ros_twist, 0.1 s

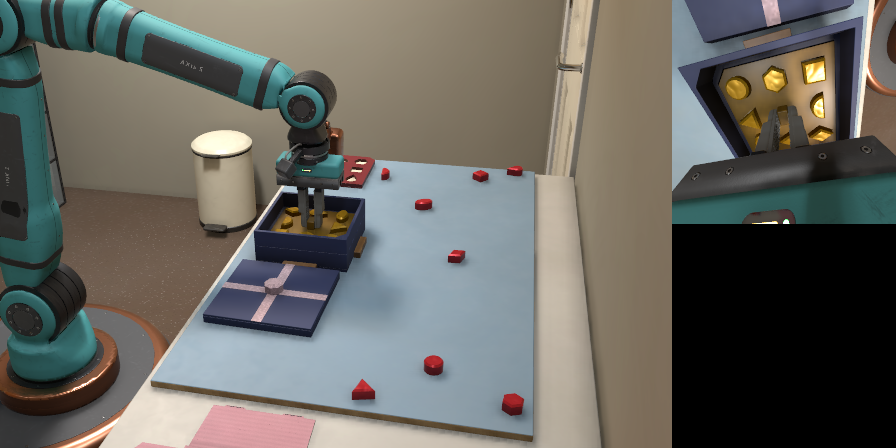R 641 91 65, 0 0 -100, -99 -14 0, 14. Base. Camera 1129 -1039 695, -32 83 -46, 93 36 -1

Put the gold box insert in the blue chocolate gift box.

twist: {linear: {x: 0.000, y: 0.000, z: -0.028}, angular: {x: 0.00, y: 0.00, z: 0.00}}
gripper: {position: 0.011}
cmd_vel: {linear: {x: 0.000, y: 0.000}, angular: {z: 0.00}}
